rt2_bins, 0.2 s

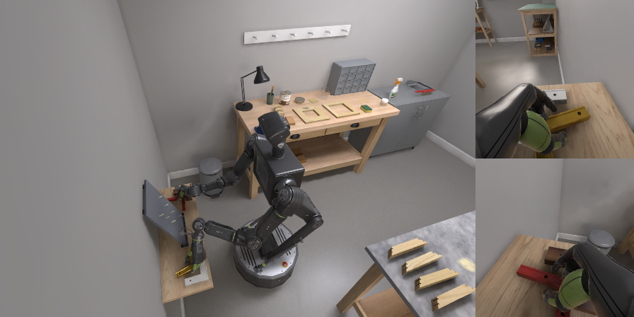R 581 -234 21, 55 -4 -83, -8 -100 0, 20, tips 15 22 124, 16 71 125, 6 44 74, -10 40 66, -21 39 60. L 577 245 24, 54 14 -83, 25 -97 0, 24, tips 15 -20 124, 15 -74 125, 6 -44 74, -10 -40 66, -21 -39 60. Base. Camera 484 805 1227, -22 -72 -66, -96 29 0

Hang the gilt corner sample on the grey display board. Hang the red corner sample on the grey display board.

0 128 127 123 128 128 128 202 128 128 128 128 128 128 128 128 128 128 128 128 128 128 128 128 128 122 128 128 128 190 128 128 128 128 128 128 128 128 128 128 128 128 128 128 128 128 128 128
